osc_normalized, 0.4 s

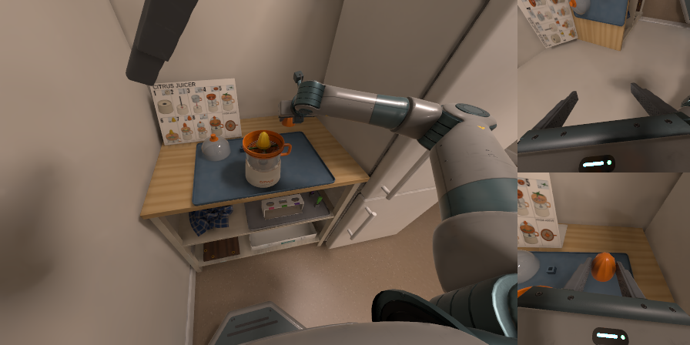R 765 -285 207, 76 -12 -64, -16 -99 0, 57. L 410 61 550, 38 63 -68, -84 -8 -54, 128. Base. Head -12 45. Camera 134 -19 566, 68 -15 -71, -21 -98 0

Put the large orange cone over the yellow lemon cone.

[-0.321, 0.402, 0.251, -0.006, 0.005, 0.030, 0.26, 0.000, 0.000, 0.000, 0.000, 0.000, 0.000, -1.00, 0.000, 0.000, 0.000, 0.000, 0.000]
